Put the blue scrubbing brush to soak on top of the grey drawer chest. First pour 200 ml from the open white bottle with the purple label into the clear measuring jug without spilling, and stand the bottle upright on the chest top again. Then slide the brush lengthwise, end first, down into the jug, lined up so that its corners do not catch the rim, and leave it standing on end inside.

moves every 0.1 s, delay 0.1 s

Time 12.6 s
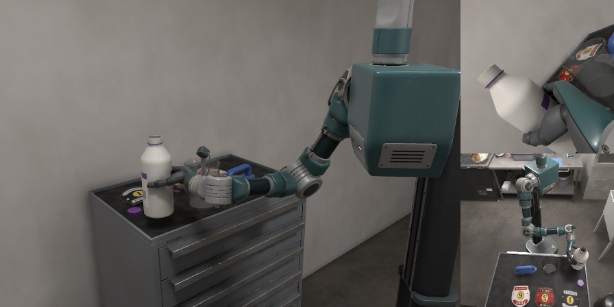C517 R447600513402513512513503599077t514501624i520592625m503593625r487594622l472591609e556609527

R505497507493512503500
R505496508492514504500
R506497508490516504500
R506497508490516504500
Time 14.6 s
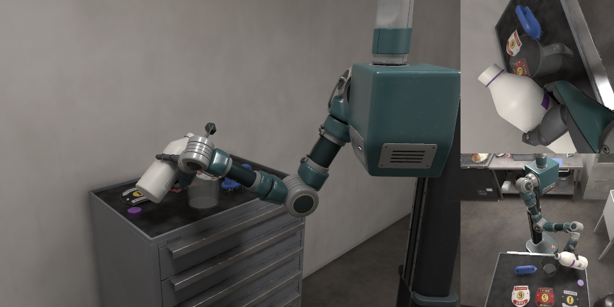C517 R453596526419509558537585539077t515501624i520593625m503593625r487594621l472591609e550611501

R498495495490500510500
R498495495490500509500t501536497i500479500
R499495496492500507500e500500499
R500496497494500506500
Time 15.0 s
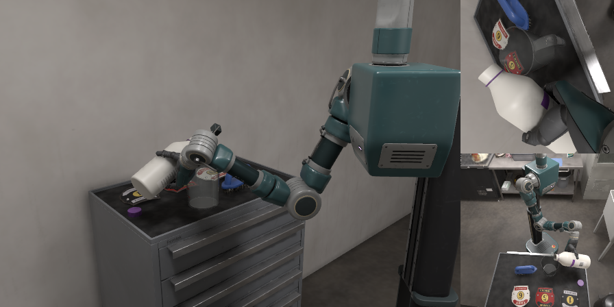C517 R452594525418506557526593527077t515501624i520593625m503593625r487594621l472591609e550611499

R500497498495500505500
hold
R501497498
R501498498499500501500
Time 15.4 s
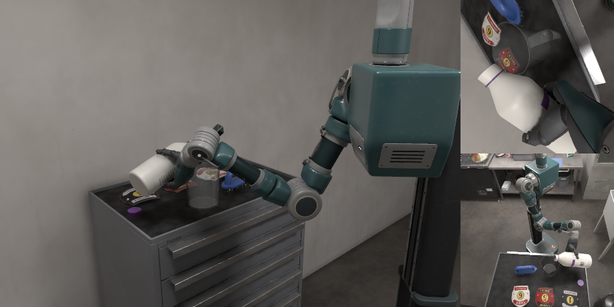C517 R452594525418505557522595523077t515501624i520593625m504593625r487594621l472591609e551611498

R501498498
hold
hold
R501496497497499503500e498499507
